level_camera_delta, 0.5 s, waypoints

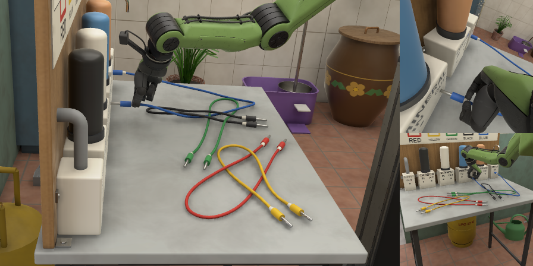R -112 499 1207, -21 95 -24, -7 23 97, 0, tips 17 37 106, 19 54 107, 7 45 63, -10 43 56. Base. Camera 1317, 4 41 91, 100 -9 0

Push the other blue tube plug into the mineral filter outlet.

R484498498495504511501t502515491i503485490m500500500r500500500 B500500500
